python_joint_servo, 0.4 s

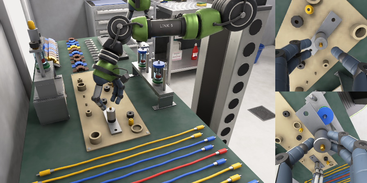R joints -51 -19 132 -41 -101 -112, 298 -70 239, 1 0 -100, -87 50 -1, 21, tips 0 -19 145, 12 20 147, -12 19 146. L joints -15 -2 91 -31 -62 -127, 497 158 86, 0 0 -100, 87 49 0, 36, tips 0 27 145, 12 -26 147, -12 -26 146. Torso joints 813. Base. Camera 605 718 478, -30 -79 -53, -93 36 -2
right.servo_j([-0.884, -0.335, 2.307, -0.713, -1.770, -1.954])
right.gripper.move(0.021)
right.move_thumb(0.000, -0.019, 0.145)
right.move_index(0.012, 0.020, 0.147)
right.move_middle(-0.012, 0.019, 0.146)
left.servo_j([-0.266, -0.034, 1.587, -0.536, -1.078, -2.217])
left.gripper.move(0.036)
left.move_thumb(0.000, 0.027, 0.145)
left.move_index(0.012, -0.026, 0.147)
left.move_middle(-0.012, -0.026, 0.146)
torso.move(0.813)
base.move(0.000, 0.000, 0.000)

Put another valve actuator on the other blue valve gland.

right.servo_j([-0.901, -0.425, 2.365, -0.705, -1.762, -1.921])
right.gripper.move(0.007)
right.move_thumb(0.000, -0.007, 0.141)
right.move_index(0.012, 0.009, 0.144)
right.move_middle(-0.012, 0.009, 0.144)
left.servo_j([-0.265, -0.034, 1.583, -0.536, -1.074, -2.216])
left.move_thumb(0.000, 0.028, 0.145)
left.move_index(0.012, -0.025, 0.147)
